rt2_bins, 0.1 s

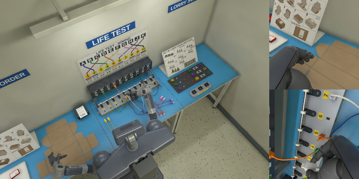R 598 -262 175, 53 83 -18, 20 -33 -92, 5, tips 15 33 124, 16 60 125, 6 45 63, -10 43 56, -22 41 51. L 408 500 180, 49 -42 -77, -65 -76 0, 96, tips 15 12 123, 21 -106 124, 4 -106 125, -13 -107 122, -28 -104 102. Base. Camera -353 154 1855, 48 -25 -84, -53 -85 -5

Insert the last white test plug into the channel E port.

0 144 122 127 145 137 119 255 129 130 128 129 126 128 128 128 128 128 128 128 128 128 128 128 128 128 128 128 128 0 128 128 128 128 128 128 128 128 128 128 128 128 128 128 128 128 128 128
